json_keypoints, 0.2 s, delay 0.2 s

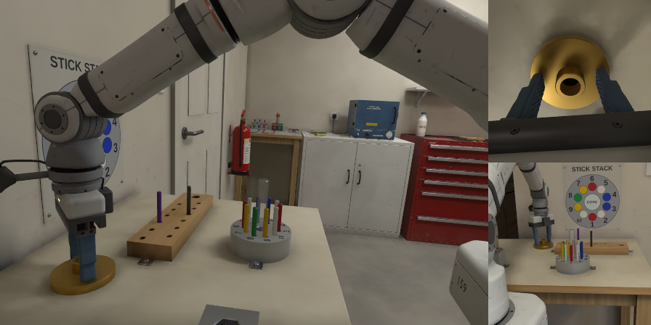R 740 97 26, 0 0 -100, 82 -57 0, 58. Camera 398 442 283, 25 -95 -20, -96 -26 5
{"arm": {"points": [740.1, 97.9, 146.4, 708.2, 119.9, 26.3, 772.3, 75.0, 26.5]}}

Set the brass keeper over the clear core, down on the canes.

{"arm": {"points": [740.3, 97.9, 146.2, 724.7, 108.5, 26.1, 756.1, 86.5, 26.3]}}
